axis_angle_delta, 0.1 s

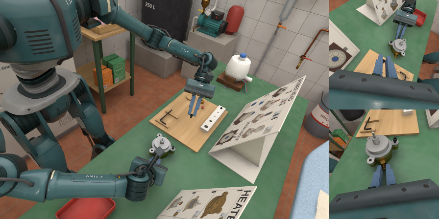R 495 -10 18, -11 79 -60, 99 13 0, 11. L 538 183 135, 12 -71 -69, -98 -18 1, 9. Base. Camera 640 -383 652, -26 68 -68, 88 46 12

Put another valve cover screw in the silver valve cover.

right position: 0.0 0.0 0.0; rotation: -0.11 -0.52 -0.85 0.1; gripper: 0.0
left position: -2.2 -5.4 0.0; rotation: -0.10 0.03 -0.99 10.0; gripper: 0.0
